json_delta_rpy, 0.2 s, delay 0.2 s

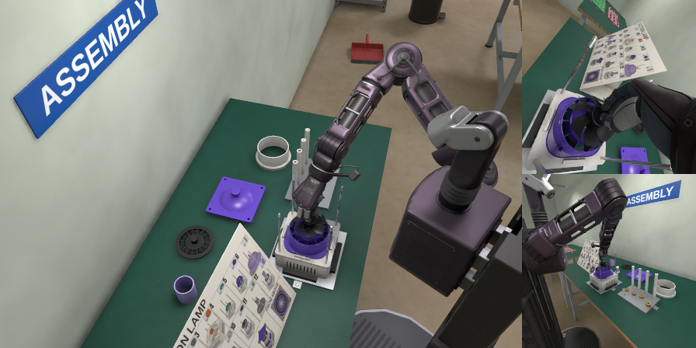R 346 73 185, 0 -1 -100, -3 100 -1, 4, tips 13 33 102, 19 50 104, 5 50 103, -8 34 55, -18 33 50. Base. Camera -56 643 1124, 48 -47 -74, -73 -68 -3

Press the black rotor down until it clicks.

{"arm": {"position": {"x": 0.1, "y": 0.2, "z": -5.1}, "grip": 0.17, "thumb": {"thumb_x": -0.3, "thumb_y": -3.0, "thumb_z": 1.5}, "index": {"index_x": 0.0, "index_y": 2.0, "index_z": 1.3}, "middle": {"middle_x": 0.0, "middle_y": 1.0, "middle_z": 0.6}}}
